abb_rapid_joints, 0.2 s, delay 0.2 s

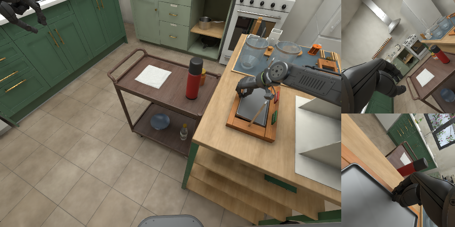R joints 84 54 -105 70 112 -38 -55, 617 -347 50, 14 -19 -97, 59 81 -7, 0, tips 13 34 104, 20 42 105, 5 44 105, -9 36 47, -18 35 43. L joints 114 73 -91 96 102 -52 -9, 572 330 383, 36 -11 -93, -79 50 -36, 16, tips 13 -25 105, 20 -53 105, 5 -54 106, -8 -34 55, -18 -33 50. Torso joints 779. Base. Head -2 52. Camera 129 -3 562, 61 -2 -79, -4 -100 0
T_ROB_R: MoveAbsJ [83.7,54.5,-104.6,69.9,112.4,-38.2,-55.2], vmax, fine, tool0;
T_ROB_R: g_MoveTo 0.0;
T_ROB_R: Set_thumb [12.7,33.6,103.9];
T_ROB_R: Set_index [20.4,42.1,105.5];
T_ROB_R: Set_middle [5.4,43.9,105.0];
T_ROB_R: Set_ring [-8.7,35.8,47.2];
T_ROB_R: Set_little [-18.3,34.9,42.9];
T_ROB_L: MoveAbsJ [113.9,73.0,-91.1,96.1,101.9,-52.2,-8.7], vmax, fine, tool0;
T_ROB_L: g_MoveTo 16.2;
T_ROB_L: Set_thumb [12.9,-24.7,104.6];
T_ROB_L: Set_index [19.7,-53.2,105.3];
T_ROB_L: Set_middle [5.3,-53.8,105.6];
T_ROB_L: Set_ring [-7.9,-34.0,55.3];
T_ROB_L: Set_little [-17.7,-33.0,50.1];
Set_torso [778.9];
Set_base [0.0,0.0,0.0];
Set_head [-2.0,52.2];

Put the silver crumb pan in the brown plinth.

T_ROB_R: MoveAbsJ [84.1,53.1,-106.2,68.8,110.0,-39.3,-53.3], vmax, fine, tool0;
T_ROB_R: Set_thumb [22.2,77.5,67.9];
T_ROB_R: Set_index [11.1,16.1,88.5];
T_ROB_R: Set_middle [3.4,26.9,94.0];
T_ROB_R: Set_ring [-9.0,35.2,46.9];
T_ROB_R: Set_little [-17.9,34.9,42.8];
T_ROB_L: g_MoveTo 16.7;
T_ROB_L: Set_thumb [12.9,-24.5,104.6];
T_ROB_L: Set_index [20.2,-52.9,105.3];
T_ROB_L: Set_middle [5.2,-53.5,105.5];
T_ROB_L: Set_ring [-7.9,-34.0,55.4];
T_ROB_L: Set_little [-17.5,-33.1,50.2];
